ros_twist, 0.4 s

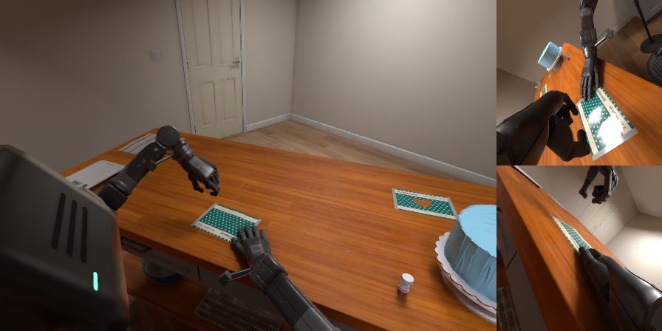R 452 310 848, 19 34 -92, 40 83 39, 30, tips 56 104 74, 27 143 97, 5 154 101, -17 144 97, -40 121 88. L 431 502 1005, 23 2 -97, -35 93 -6, 17, tips 17 -24 106, 17 -70 108, 6 -43 75, -10 -40 66, -22 -39 60. Camera 95 -162 1513, 53 70 -48, 79 -61 -2

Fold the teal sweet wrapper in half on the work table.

right_twist: {linear: {x: 0.028, y: -0.122, z: 0.000}, angular: {x: 0.00, y: 0.00, z: 0.00}}
right_gripper: {position: 0.027}
right_thumb: {thumb_x: 0.000, thumb_y: 0.000, thumb_z: 0.000}
right_index: {index_x: 0.000, index_y: 0.000, index_z: 0.000}
right_middle: {middle_x: 0.000, middle_y: 0.000, middle_z: 0.000}
right_ring: {ring_x: 0.000, ring_y: 0.000, ring_z: 0.000}
right_little: {little_x: 0.000, little_y: 0.000, little_z: 0.000}
left_twist: {linear: {x: 0.013, y: -0.035, z: -0.057}, angular: {x: -0.33, y: 0.16, z: -0.04}}
left_gripper: {position: 0.018}
left_thumb: {thumb_x: 0.000, thumb_y: 0.000, thumb_z: 0.000}
left_index: {index_x: 0.000, index_y: 0.000, index_z: 0.000}
left_middle: {middle_x: 0.000, middle_y: 0.000, middle_z: 0.000}
left_ring: {ring_x: 0.000, ring_y: 0.000, ring_z: 0.000}
left_little: {little_x: 0.000, little_y: 0.000, little_z: 0.000}
